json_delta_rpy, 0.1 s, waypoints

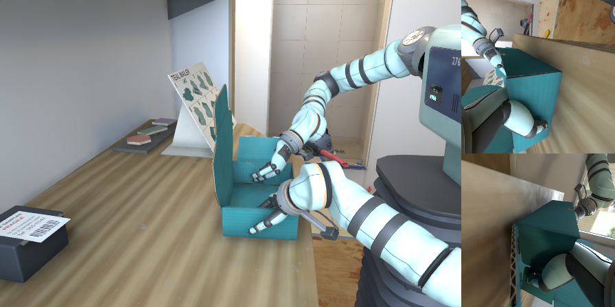R 475 -67 39, 78 -6 -62, 4 100 -4, 0, tips 13 27 104, 17 40 105, 3 40 103. L 468 145 21, 67 8 -74, -6 100 5, 4, tips 10 -30 103, 14 -46 103, 3 -46 105. Base. Camera 446 764 416, 11 -93 -35, -99 -11 0

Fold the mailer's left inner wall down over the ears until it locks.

{"right": {"position": {"x": -0.1, "y": -0.1, "z": 11.7}, "rotation": {"roll": 0.1, "pitch": -0.3, "yaw": -0.4}, "thumb": {"thumb_x": -0.4, "thumb_y": 0.5, "thumb_z": -0.4}, "index": {"index_x": -0.2, "index_y": 1.6, "index_z": -0.1}, "middle": {"middle_x": 0.2, "middle_y": 0.2, "middle_z": -0.7}}, "left": {"position": {"x": 1.9, "y": 1.3, "z": -9.4}, "rotation": {"roll": 0.2, "pitch": -1.7, "yaw": -0.3}, "grip": 0.00, "thumb": {"thumb_x": 6.2, "thumb_y": -26.9, "thumb_z": -13.0}, "index": {"index_x": 2.2, "index_y": 12.5, "index_z": -5.6}, "middle": {"middle_x": 0.7, "middle_y": 10.6, "middle_z": -5.1}}, "base": {"forward": 1.0, "left": 0.6, "turn_left": 0.0}}
